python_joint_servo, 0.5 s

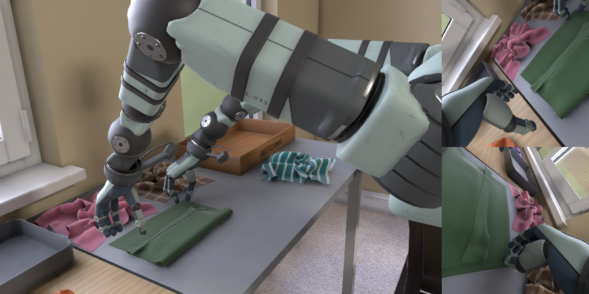R joints 98 9 39 56 10 -20 -66, 652 -57 761, 1 -2 -100, 65 76 -1, 14, tips 13 26 104, 18 53 105, 3 53 105, -10 53 102. L joints 123 20 31 91 35 -9 -20, 567 196 825, -26 0 -97, -97 0 26, 60, tips 13 -3 105, 18 -75 106, 3 -76 105, -11 -76 102. Torso joints 645. Base. Camera 13 657 1223, 55 -77 -33, -82 -57 -4
right.servo_j([1.707, 0.156, 0.689, 0.985, 0.178, -0.356, -1.150])
right.gripper.move(0.014)
right.move_thumb(0.013, 0.026, 0.104)
right.move_index(0.018, 0.053, 0.105)
right.move_middle(0.003, 0.053, 0.105)
right.move_ring(-0.010, 0.053, 0.102)
left.servo_j([2.144, 0.357, 0.546, 1.585, 0.614, -0.159, -0.356])
left.gripper.move(0.060)
left.move_thumb(0.013, -0.003, 0.105)
left.move_index(0.018, -0.075, 0.106)
left.move_middle(0.003, -0.076, 0.105)
left.move_ring(-0.011, -0.076, 0.102)
torso.move(0.645)
base.move(0.000, 0.000, 0.000)

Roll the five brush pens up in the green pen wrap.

right.servo_j([1.706, 0.157, 0.688, 0.989, 0.177, -0.352, -1.150])
right.gripper.move(0.015)
right.move_ring(-0.010, 0.054, 0.102)
left.servo_j([2.143, 0.304, 0.590, 1.680, 0.619, 0.000, -0.242])
left.gripper.move(0.070)
left.move_thumb(0.013, 0.002, 0.105)
left.move_index(0.018, -0.081, 0.106)
left.move_middle(0.003, -0.082, 0.105)
left.move_ring(-0.011, -0.082, 0.102)
